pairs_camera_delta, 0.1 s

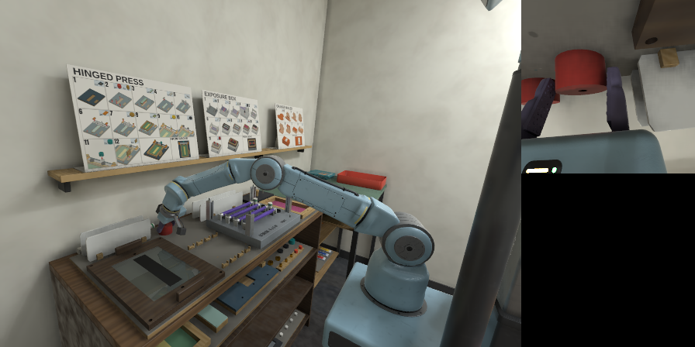R -376 208 878, -50 78 38, -41 17 -90, 59. Base. Camera 1254, 6 -98 -21

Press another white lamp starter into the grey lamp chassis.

position x=-5 y=+8 z=+5 rotation rx=+0.1 ry=+0.0 rz=+0.2
